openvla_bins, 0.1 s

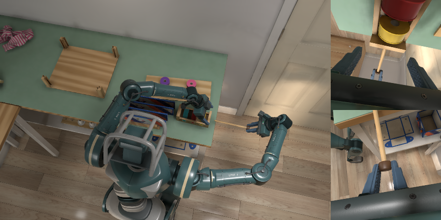R 450 98 1668, -60 19 78, 26 -87 41, 22. L 231 25 1650, 51 48 71, 26 -88 41, 91. Base. Camera 1601, -3 -43 -90

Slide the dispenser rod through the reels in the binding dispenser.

128 128 128 128 128 128 0 129 132 135 126 128 128 211 128 128 128
